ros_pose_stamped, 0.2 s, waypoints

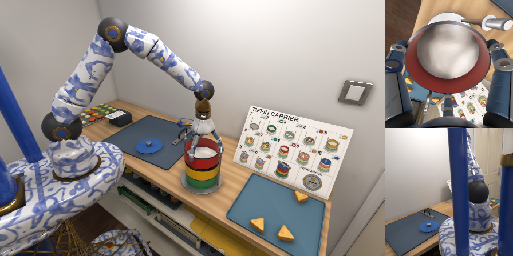R 492 -203 171, 0 -1 -100, 95 31 0, 142, tips 0 -83 146, 70 37 147, -70 37 147. Base. Camera 46 -694 648, 54 68 -50, 78 -62 0
pose: {position: {x: 0.4920, y: -0.2031, z: 0.1712}, orientation: {x: 0.589, y: 0.808, z: -0.003, w: 0.001}}
gripper: {position: 0.1421}
thumb: {thumb_x: 0.0000, thumb_y: -0.0832, thumb_z: 0.1456}
index: {index_x: 0.0702, index_y: 0.0369, index_z: 0.1467}
middle: {middle_x: -0.0698, middle_y: 0.0374, middle_z: 0.1470}
base: {forward: 0.0000, left: 0.0000, turn_left: 0.000}

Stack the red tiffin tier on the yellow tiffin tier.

pose: {position: {x: 0.4922, y: -0.2031, z: 0.1654}, orientation: {x: 0.587, y: 0.810, z: 0.002, w: 0.001}}
gripper: {position: 0.1301}
thumb: {thumb_x: -0.0010, thumb_y: -0.0620, thumb_z: 0.1516}
index: {index_x: 0.0512, index_y: 0.0210, index_z: 0.1517}
middle: {middle_x: -0.0538, middle_y: 0.0234, middle_z: 0.1520}
base: {forward: -0.0001, left: 0.0004, turn_left: 0.000}
